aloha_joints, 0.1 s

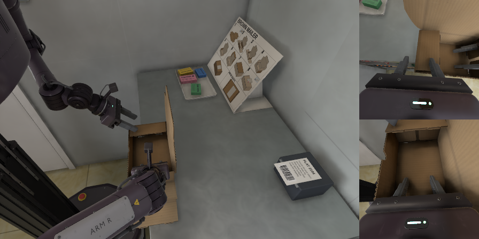R joints 29 41 -71 83 -38 6 17, 381 -48 818, 1 72 -69, 100 -1 1, 56. L joints -20 30 -57 117 56 -41 9, 336 107 892, 68 0 -73, 0 -100 0, 55. Torso joints 871. Base. Camera 417 -467 1456, 12 70 -71, 98 -19 -2
[-0.347, 0.526, -0.993, 2.037, 0.971, -0.716, 0.160, 0.50, 0.503, 0.719, -1.236, 1.446, -0.670, 0.111, 0.297, 0.51, 0.871, 0.000, 0.000, 0.000]

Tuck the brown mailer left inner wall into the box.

[-0.310, 0.485, -0.970, 1.955, 0.896, -0.730, 0.218, 0.50, 0.494, 0.706, -1.247, 1.412, -0.660, 0.139, 0.268, 0.51, 0.870, 0.000, 0.000, 0.000]
